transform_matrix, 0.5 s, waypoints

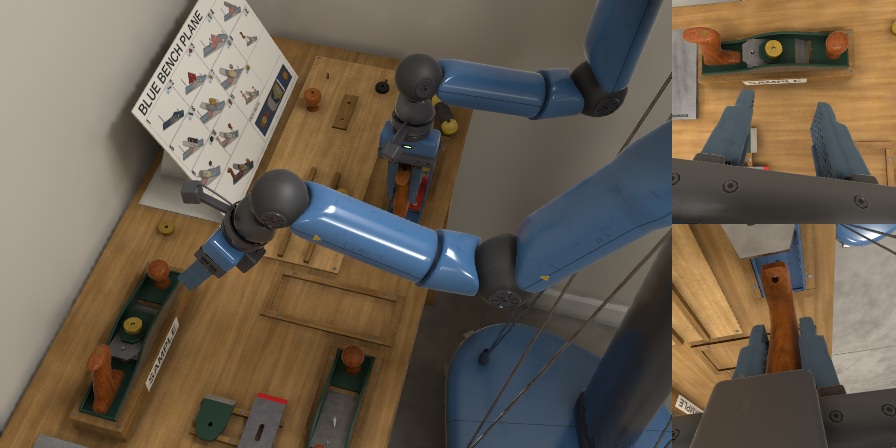R 394 -95 137, 5 25 -97, -98 22 0, 28. L 695 162 253, 57 -5 -82, -38 -90 -21, 50. Base. Camera 456 839 1269, 4 -60 -80, -100 -6 0
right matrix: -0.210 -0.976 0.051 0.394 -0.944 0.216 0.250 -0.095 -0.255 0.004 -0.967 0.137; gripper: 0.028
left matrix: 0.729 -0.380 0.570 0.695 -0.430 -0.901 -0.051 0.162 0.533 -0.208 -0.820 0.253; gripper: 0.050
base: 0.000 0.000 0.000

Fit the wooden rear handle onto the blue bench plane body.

right matrix: -0.210 -0.976 0.054 0.394 -0.944 0.217 0.250 -0.096 -0.256 0.001 -0.967 0.071; gripper: 0.021
left matrix: 0.729 -0.380 0.570 0.695 -0.430 -0.901 -0.051 0.161 0.533 -0.208 -0.820 0.253
